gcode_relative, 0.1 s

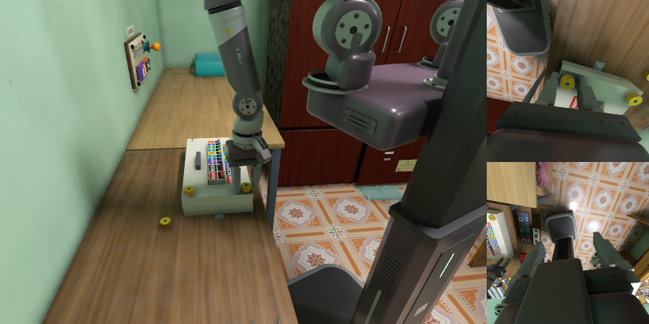R 387 -144 370, 0 0 -100, 0 -100 0, 94. L 147 344 75, 0 0 -100, 24 97 0, 38. Base. Camera -372 630 502, 75 -40 -52, -46 -89 2

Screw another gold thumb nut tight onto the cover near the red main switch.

T2 G91 G1 X-0.2 Y-0.4 Z0.3 A0.0 B0.0 C11.4 S37.7
